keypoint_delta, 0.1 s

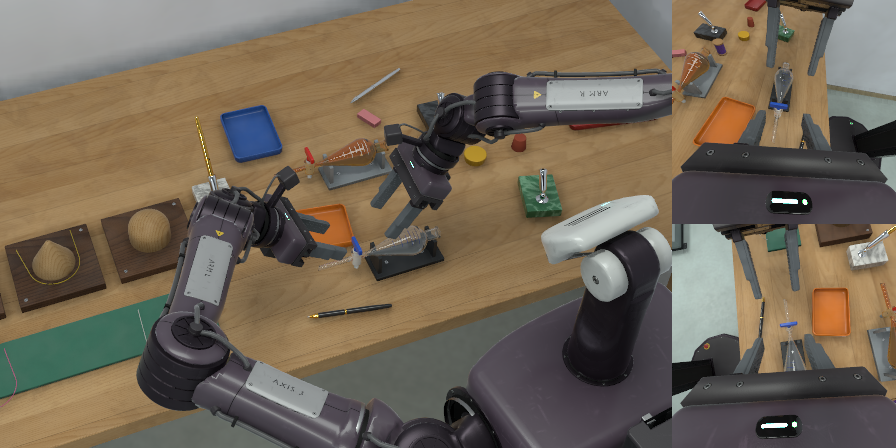R 86 1327 1171, -52 84 -19, -31 2 95, 58. L -4 1342 1134, 72 62 32, 43 -4 -90, 52. Camera 1467, 0 75 66, 100 0 0

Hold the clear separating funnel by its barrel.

R489508505501500496494496494 L500516512503495494512490498
